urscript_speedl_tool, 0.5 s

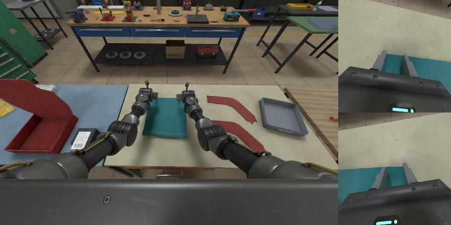R 103 690 632, -7 76 65, 99 -1 12, 44. L -133 691 641, 6 79 61, 100 0 -9, 44. Base. Head 0 55. Camera 1563, 0 82 57, 100 0 0

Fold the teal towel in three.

speedl(in_tool([0.000, -0.001, 0.000, 0.00, 0.00, 0.00]), a=5) # right
rq_move(154) # right
speedl(in_tool([0.000, -0.002, 0.003, 0.00, 0.00, 0.00]), a=5) # left
rq_move(152) # left
set_base([0.000, 0.000, 0.000])
set_head([0.00, 0.00])
